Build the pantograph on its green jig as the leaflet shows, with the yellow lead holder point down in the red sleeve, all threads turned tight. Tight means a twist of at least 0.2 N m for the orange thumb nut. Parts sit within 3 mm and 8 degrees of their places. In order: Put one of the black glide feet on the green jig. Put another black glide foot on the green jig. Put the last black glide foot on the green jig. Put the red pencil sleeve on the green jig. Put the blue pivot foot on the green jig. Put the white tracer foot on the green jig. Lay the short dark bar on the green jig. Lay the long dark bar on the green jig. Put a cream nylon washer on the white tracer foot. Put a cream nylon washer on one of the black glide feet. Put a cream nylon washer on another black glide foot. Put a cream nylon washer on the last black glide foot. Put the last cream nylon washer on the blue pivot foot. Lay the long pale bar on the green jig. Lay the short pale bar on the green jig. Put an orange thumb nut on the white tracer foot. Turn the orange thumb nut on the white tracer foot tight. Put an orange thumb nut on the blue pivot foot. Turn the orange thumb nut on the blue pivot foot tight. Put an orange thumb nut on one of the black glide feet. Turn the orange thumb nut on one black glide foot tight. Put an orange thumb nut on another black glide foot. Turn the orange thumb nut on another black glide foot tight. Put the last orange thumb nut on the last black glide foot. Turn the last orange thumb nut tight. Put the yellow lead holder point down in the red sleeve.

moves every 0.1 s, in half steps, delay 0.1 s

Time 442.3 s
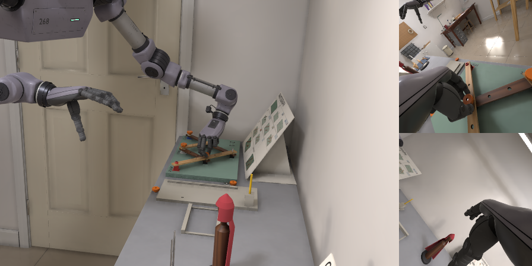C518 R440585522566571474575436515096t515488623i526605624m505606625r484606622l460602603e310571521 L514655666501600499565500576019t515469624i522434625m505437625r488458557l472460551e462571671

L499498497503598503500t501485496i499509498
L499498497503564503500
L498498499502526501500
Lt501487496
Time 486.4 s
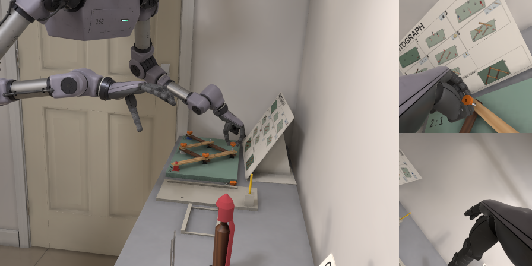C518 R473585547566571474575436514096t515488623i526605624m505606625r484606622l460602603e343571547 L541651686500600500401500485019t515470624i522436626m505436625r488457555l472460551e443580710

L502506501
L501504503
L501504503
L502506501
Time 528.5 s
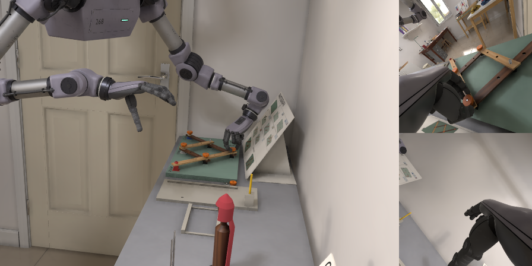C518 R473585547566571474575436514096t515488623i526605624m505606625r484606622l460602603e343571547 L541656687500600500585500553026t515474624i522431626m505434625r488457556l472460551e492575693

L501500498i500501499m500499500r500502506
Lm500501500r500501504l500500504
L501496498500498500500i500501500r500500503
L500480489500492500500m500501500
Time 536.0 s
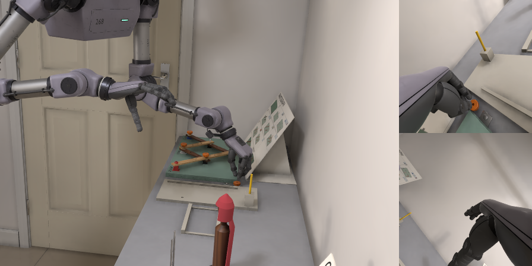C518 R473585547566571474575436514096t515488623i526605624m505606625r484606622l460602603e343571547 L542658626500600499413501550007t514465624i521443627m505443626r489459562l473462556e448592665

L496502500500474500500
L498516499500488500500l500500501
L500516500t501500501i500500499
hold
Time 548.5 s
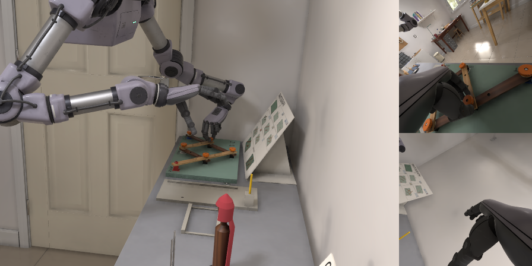C518 R509585551571571500564436542096t515488623i526605624m505606625r484606622l460602603e389571502 L518655713501600499574500567019t515471625i522436625m505438624r488457556l472460551e475574693

hold
hold
hold
L500500500t500491498i500504500m500504499
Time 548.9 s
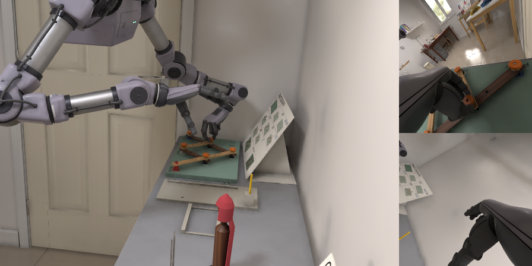C518 R509585551571571500564436542096t515488623i526605624m505606625r484606622l460602603e389571502 L518655713500600500581500559019t515471625i522436625m505438624r488457556l472460551e477575691

L502500501500492500500t500497500i500501500m500501500
L502500501500458500500t500501500i500500499m500500499
L499500502503420499500i500500499m500499500
L497500503503398499500t500501500i500499500
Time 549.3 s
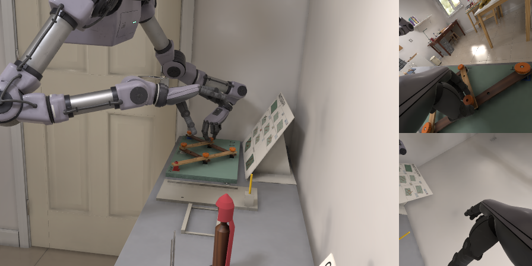C518 R509585551571571500564436542096t515488623i526605624m505606625r484606622l460602603e389571502 L519655713500600500567500574021t515472625i522435625m505437625r488457556l472460551e476574693

L497500501498394499500t500501500i500499500m500499500
L500498500498394499500t500503499i500497500m500498499
L500498500499396497500m500497499
L498500499499396497500t500502500m500498500
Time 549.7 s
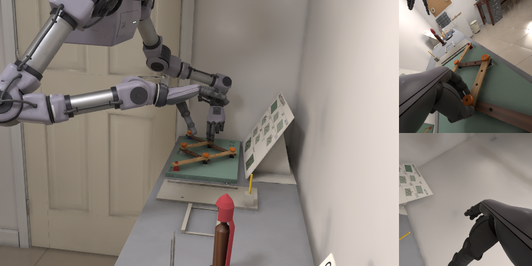C518 R509585551571571501564436542096t515488623i526605624m505606625r484606622l460602603e389571502 L518655713499600501497498600025t515474625i522433625m505435624r488457556l472460551e460571706

L498500499499396497500r500501503l500501502
L499500497499398497500m500499501r500502506l501502505
L498500499499402497500i500500501r500503507l501502506
L499500497502410496500t500499500r500501505l500501505
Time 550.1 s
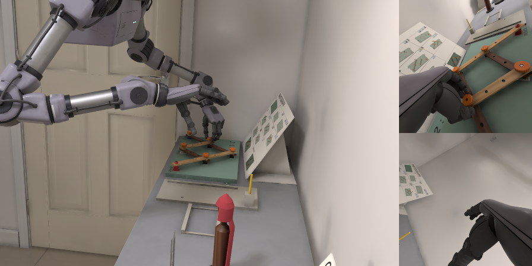C518 R509585551571571501564436542096t515488623i526605624m505606625r484606622l460602603e389571502 L518655713498600501430498571029t515476625i522432625m505433625r488459560l473462554e440564716

L500498496502420496500r500500504l500500503
L502498496502424496500l500500502
L502500496502426496500r500500502
L502500496502424496500
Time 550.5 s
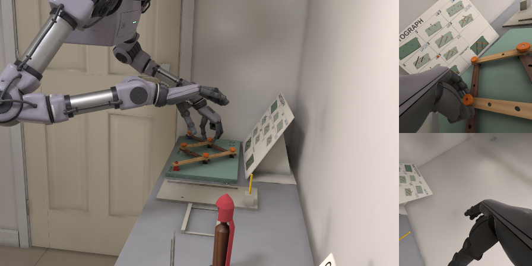C518 R509585551571571500564436542096t515488623i526605624m505606625r484606622l460602603e389571502 L518655713498600500402498521028t515475625i522432626m505432625r489459565l473462559e426565713

L502500496502422496500
L502500496503412499500
L502500496503404499500
L503500497503396499500
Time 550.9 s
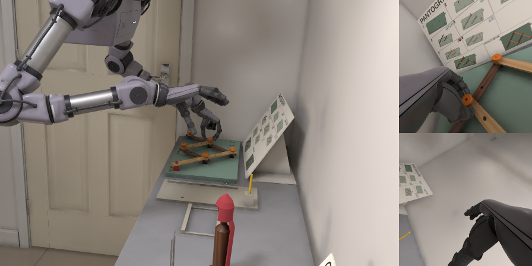C518 R509585551571571500564436542096t515488623i526605624m505606625r484606622l460602603e389571502 L518655712499600499408498462028t515475625i522432626m505432625r489460566l473462559e420574700

L504500500503396499500
L504500500504396500500
L503498499504394500500l500500501
L503498499502394501500
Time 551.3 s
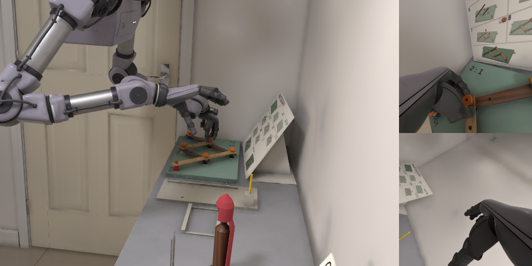C518 R509585551571571500564436542096t515488623i526605624m505606625r484606622l460602603e389571502 L518655712500600499459499409028t515475625i522432626m505432625r489460566l473462559e427584685

L502498501502394501500
L504498500501394503500
L503498499501396503500
L503498499501394503500
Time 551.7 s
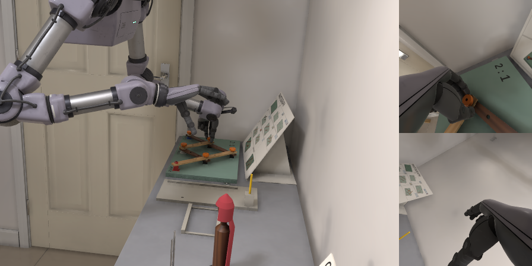C518 R509585551571571500564436542096t515488623i526605624m505606625r484606622l460602603e389571502 L519655712501600499533499406028t515475625i522432626m505432625r489460566l473462560e445589676

L502498501503402503500
L502498501501440503500
L500498500501478503500
hold
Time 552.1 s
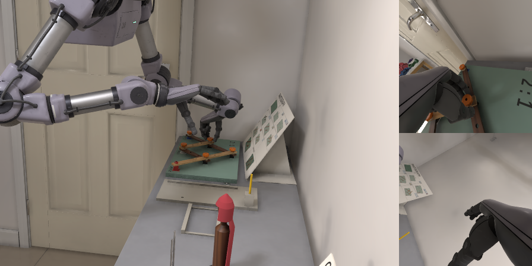C518 R510585551571571500564436542096t515488623i526605624m505606625r484606622l460602603e389571502 L519655713500600500577500437028t515475625i522432626m505432625r489460566l473462560e462587675

hold
L502498501498500499500t500496500i500503500m500502500
L501498503t500497500
L501498503t501488497i499507498m500505498r500500499l500500499
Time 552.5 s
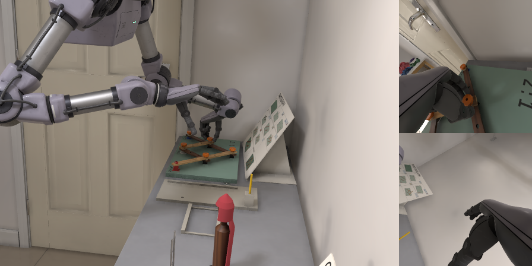C518 R509585551571571500564436542096t515488623i526605624m505606625r484606622l460602603e389571502 L519655712500600500578500437026t515473625i522433626m505433625r489460566l473462560e462586675

L502500501500510500500t502476492i499513496m500511496r500500497l500500497
L501500498500544500500t501484495i499509498m500507498
L499500497500582500500t502484495i499509498m500508498r500500497
L498500499500602500500i499510497r500500497l500500498
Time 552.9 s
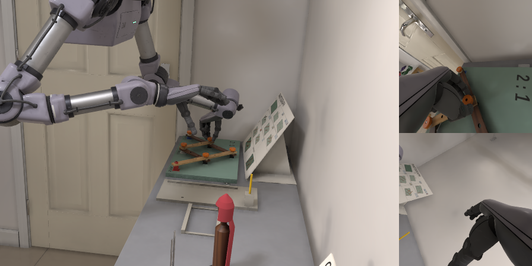C518 R509585551571571500564436542096t515488623i526605624m505606625r484606622l460602603e389571502 L519655713500600500563500422019t515469624i522435625m505435625r489460563l473462557e460587675

L498500499499604497500t502484495m500508497l500500498
L500500500499604497500r500500497l500500498
L498500499501608498500i499509497m500507497r500499497l500500498
L500500500501606498500t501485496i499508498m500506498l500499498
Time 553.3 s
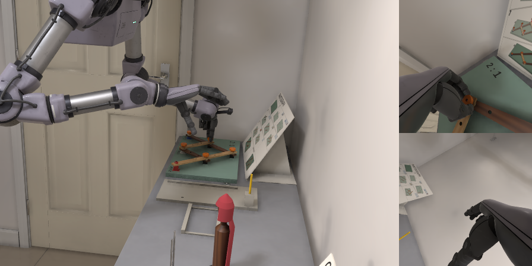C518 R509585551571571500564436542096t515488623i526605624m505606625r484606622l460602603e389571502 L519655712499600500492500400019t515469624i522436625m505436625r489460560l473462555e440588677

L500500500499604497500t501487496i499507498m500505498r500499498l500499498
L499500502498604499500r500499498l500499498
L497500501498604499500t501488496m500504498l500499498
L499500502496604498500t500489497i500506499r500499499
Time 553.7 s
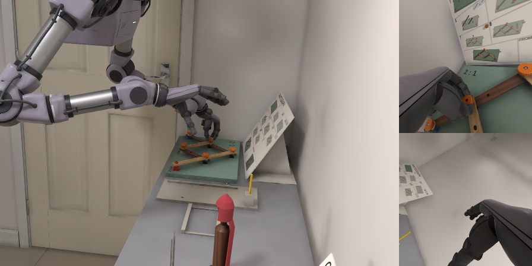C518 R509585551571571500564436542096t515488623i526605624m505606625r484606622l460602603e389571502 L518655712499600501425499434019t515469624i522436625m505436625r488458557l473461552e424582689

L499500502497600497500t500488496i500506498r500499499l500499499
L499500502497592497500t501485496i499508498m500506499
L499500502498582499500m500506498
L501500503498576499500t501483495i499509498m500507498
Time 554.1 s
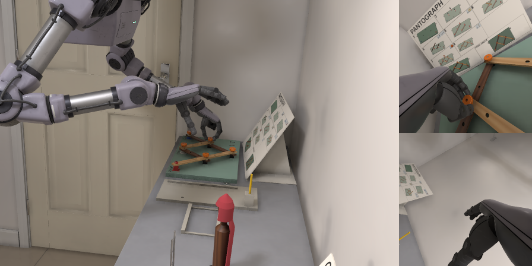C518 R509585551571571500564436542096t515488623i526605624m505606625r484606622l460602603e389571502 L518655712500600500400500498019t515469624i522435625m505436625r488457556l472460551e421571704

L501500503497574501500t501484495
L501500503499574502500t501486496i499508498m500505498
L501500503499578502500t501488497i500506498m500504499
L502500501497586501500t500489497
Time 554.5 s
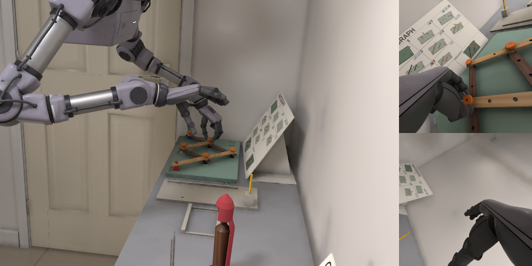C518 R509585551571571500564436542096t515488623i526605624m505606625r484606622l460602603e389571502 L518655713500600501413499550019t515469624i522436626m505436625r488457556l472460551e429563715

L502500501496592500500t500490497m500503499
L502498501497598501500
L502500501497604501500
L503500499497606501500t500488497i499507498m500505498
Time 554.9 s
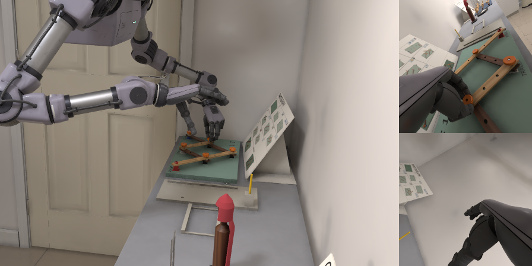C518 R509585551571571500564436542096t515488623i526605624m505606625r484606622l460602603e389571502 L518655713501600501464499593019t515469624i522435625m505435625r488457556l472460551e444565715

L503498499499606502500t500487496i499508498m500506498
L503500499501606503500t500485496i499509498
L503500499501604503500
L503498497501606503500t500486496
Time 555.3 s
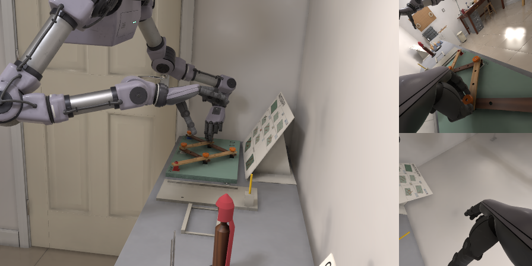C518 R509585551571571500564436542096t515488623i526605624m505606625r484606622l460602603e389571502 L518655713501600500539500592019t515469624i522435625m505435625r488457556l472460551e465572703

L503500497501596503500t500488496
L503500497501560503500t500490497i500507498m500505498
Lt500492497i500506498m500504498
Lt500492498
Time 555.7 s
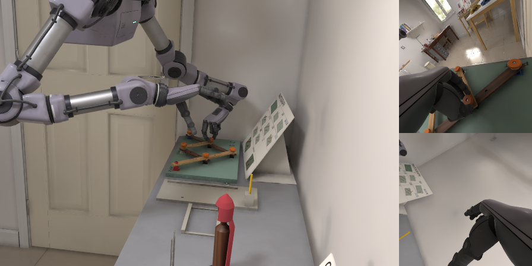C518 R509585551571571500564436542096t515488623i526605624m505606625r484606622l460602603e389571502 L519655713501600499581500559019t515469624i522435626m505435625r488457556l472460551e477574691

hold
Lt500493498i500504499m500503499
L501498498502500501500t500498500i500501500m500501500
L501498498502490501500t500501500i500499500m500499500
L498500499502452501500
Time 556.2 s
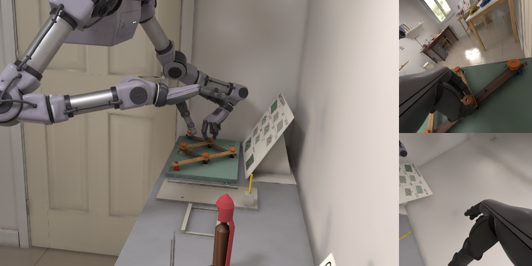C518 R509585551571571500564436542096t515488623i526605624m505606625r484606622l460602603e389571502 L519655713500600500581500558020t515470624i522435625m505435625r488457556l472460551e477574691

L497500501500416500500i500499500m500499500
L497500503500398500500t500501500i500499500m500498500
L497500501500394500500t500502500i500498500m500498500
L498498499499394497500
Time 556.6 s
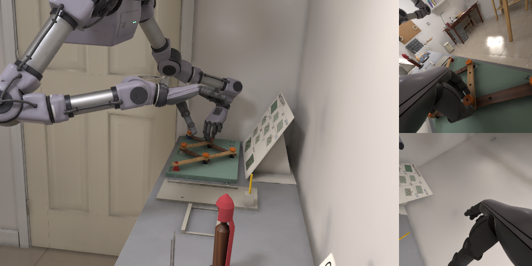C518 R509585551571571501564436542096t515488623i526605624m505606625r484606622l460602603e389571502 L519655713499600501543499590023t515472624i522433625m505434625r488457556l472460551e469573699

L498498499499392497500
L496500500499394497500t500501500r500502505l500501504
L498500499499394497500m500499501r500501505
L499500497499398497500t500501500r500501505l500501504
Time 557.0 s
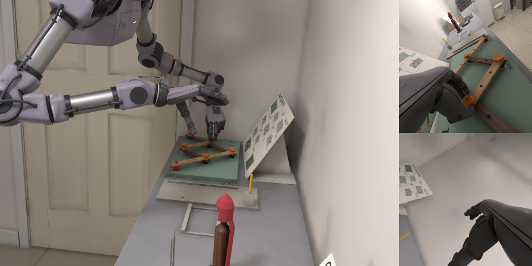C518 R509585551571571501564436542096t515488623i526605624m505606625r484606622l460602603e389571502 L518655713498600502468498595027t515474624i522432625m505433625r488457556l472460552e448567712

L498500499499402497500r500501505l500501504
L496500498500412496500r500501505l500501504
L499500497502418496500r500501504l500501503
L500500496502424496500
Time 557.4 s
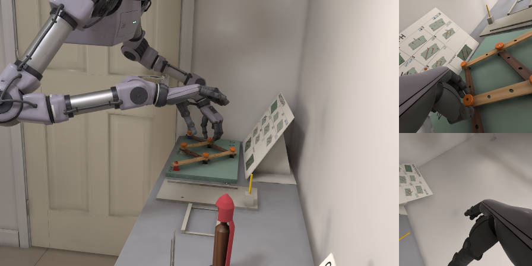C518 R509585551571571501564436542096t515488623i526605624m505606625r484606622l460602603e389571502 L518655713498600501414498551028t515474624i522432625m505432626r489459564l473462558e432563716

L502500494502424496500
L502500496502426496500
L501500498503422499500
L501500498503410499500
